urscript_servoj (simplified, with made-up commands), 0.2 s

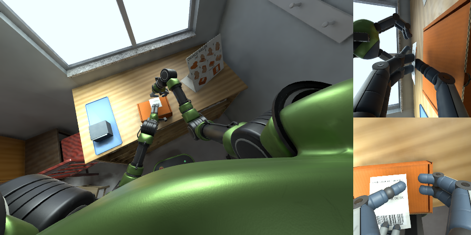R joints -12 21 86 38 -90 101, 612 -47 908, 16 1 -99, 4 -100 0, 20, tips 0 -19 129, 12 18 131, -12 18 130. L joints -33 -13 112 -10 -63 16, 521 0 924, 93 -31 -23, -21 8 -97, 0, tips 0 10 146, 12 -3 144, -12 -2 144. Torso joints 662. Base. Camera 90 -17 1645, 39 -12 -91, -29 -96 0
right: servoj([-0.2024, 0.3634, 1.4991, 0.6606, -1.5710, 1.7696])
right: rq_move(215)
right: set_thumb([0.000, -0.019, 0.129])
right: set_index([0.012, 0.018, 0.131])
right: set_middle([-0.012, 0.018, 0.130])
left: servoj([-0.5695, -0.2343, 1.9550, -0.1796, -1.0971, 0.2727])
left: rq_move(255)
left: set_thumb([0.000, 0.010, 0.146])
left: set_index([0.012, -0.003, 0.144])
left: set_middle([-0.012, -0.002, 0.144])
set_torso([0.662])
set_base([0.000, 0.000, 0.0000])

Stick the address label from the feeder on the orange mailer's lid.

right: servoj([-0.2223, 0.3730, 1.4771, 0.6629, -1.5610, 1.7889])
right: rq_move(214)
right: set_middle([-0.012, 0.018, 0.131])
left: servoj([-0.5390, -0.2095, 1.9684, -0.1066, -1.1996, 0.2223])
left: set_thumb([0.000, 0.003, 0.144])
left: set_index([0.012, 0.002, 0.142])
left: set_middle([-0.012, 0.004, 0.142])
